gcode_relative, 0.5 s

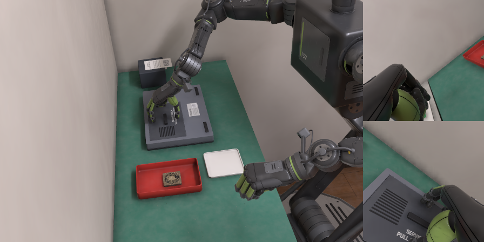R 534 -227 849, 1 0 -100, 98 -19 1, 71, tips 14 4 125, 24 89 126, 6 89 126, -10 41 66, -21 39 60. L 447 341 977, 40 -12 -91, -88 25 -42, 0, tips 22 -44 81, 17 -48 125, 6 -44 74, -10 -40 66, -22 -39 60. Base. Camera 727 1036 1769, -16 -79 -60, -96 25 -8

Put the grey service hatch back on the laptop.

T1 G91 G1 X-12.5 Y1.1 Z61.2 A-0.4 B-2.6 C0.0 S70.4
